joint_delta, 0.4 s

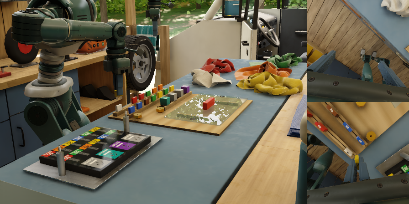R joints 88 88 -97 135 -97 83 15, 296 -332 104, 0 0 -100, 54 -84 -1, 8. L joints -30 126 30 110 117 -76 34, 411 325 234, 0 0 -100, 0 -100 0, 110. Torso joints 438. Base. Camera 467 -1590 435, -4 96 -29, 100 3 -3

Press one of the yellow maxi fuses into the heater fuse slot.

R493598517467511503542492 B500500500
